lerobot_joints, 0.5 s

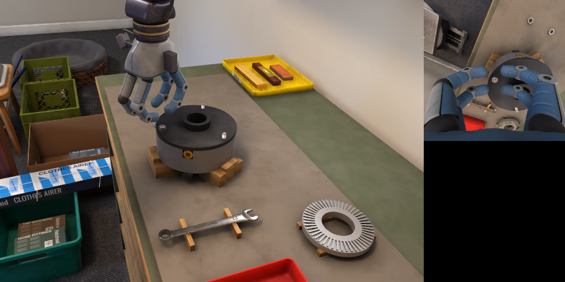R joints -27 15 108 1 57 -3, 744 225 128, -1 1 -100, 87 50 0, 20, tips 18 -18 131, 18 18 130, -18 18 131, -18 -18 131. Torso joints 293. Base. Camera 617 -377 483, 31 77 -56, 94 -35 4
{"j1.pos": -27.4, "j2.pos": 15.2, "j3.pos": 108.3, "j4.pos": 0.7, "j5.pos": 56.6, "j6.pos": -3.0, "grip.pos": 16, "thumb_x.pos": 17.9, "thumb_y.pos": -18.5, "thumb_z.pos": 131.0, "index_x.pos": 18.4, "index_y.pos": 17.8, "index_z.pos": 130.3, "middle_x.pos": -18.4, "middle_y.pos": 17.9, "middle_z.pos": 130.5, "ring_x.pos": -18.4, "ring_y.pos": -17.8, "ring_z.pos": 130.6, "t1.pos": 293.1, "forward.pos": 0.0, "left.pos": 0.0, "turn_left.pos": 0.0}

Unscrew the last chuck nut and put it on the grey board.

{"j1.pos": -27.5, "j2.pos": 16.0, "j3.pos": 108.7, "j4.pos": 0.5, "j5.pos": 55.7, "j6.pos": -2.6, "grip.pos": 16, "thumb_x.pos": 17.9, "thumb_y.pos": -18.4, "thumb_z.pos": 131.0, "index_x.pos": 18.4, "index_y.pos": 17.5, "index_z.pos": 130.2, "middle_x.pos": -18.4, "middle_y.pos": 18.0, "middle_z.pos": 130.4, "ring_x.pos": -18.4, "ring_y.pos": -17.1, "ring_z.pos": 130.1, "t1.pos": 293.1, "forward.pos": 0.0, "left.pos": 0.0, "turn_left.pos": 0.0}
